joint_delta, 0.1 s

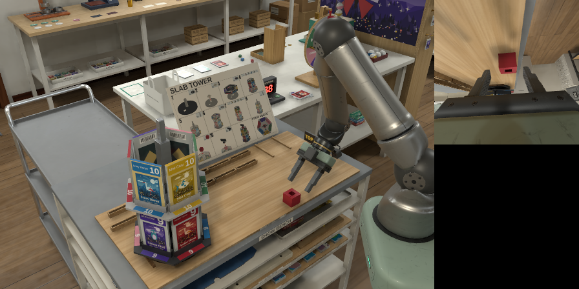R joints 27 39 -39 137 75 67 5, 306 -196 928, 47 47 -75, -71 70 -1, 62. Torso joints 587. Base. Camera 389 890 1741, 14 -84 -53, -99 -15 -2

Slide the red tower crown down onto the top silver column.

R496508512507519492490500 B500500500
